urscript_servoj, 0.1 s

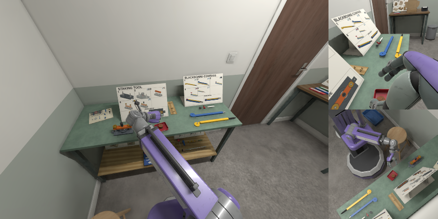R joints -29 98 9 -54 -85 135, 619 122 993, 70 -2 -72, -3 -100 0, 46, tips 15 17 122, 24 78 123, 6 78 123, -8 31 78, -18 33 70. Torso joints 556. Base. Head -10 41. Camera 39 157 1544, 74 -13 -66, -17 -98 0
servoj([-0.5121, 1.7165, 0.009, -0.9386, -1.4913, 2.3479])
rq_move(129)
set_thumb([0.015, 0.017, 0.122])
set_index([0.024, 0.078, 0.123])
set_middle([0.006, 0.078, 0.123])
set_ring([-0.008, 0.031, 0.078])
set_little([-0.018, 0.033, 0.070])
set_torso([0.556])
set_base([0.000, 0.000, 0.0000])
set_head([-0.1752, 0.7145])

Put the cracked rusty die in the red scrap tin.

servoj([-0.5252, 1.7321, 0.008, -0.9465, -1.4996, 2.3570])
set_ring([-0.009, 0.031, 0.077])
set_little([-0.018, 0.033, 0.071])
set_base([0.000, 0.000, 0.0002])
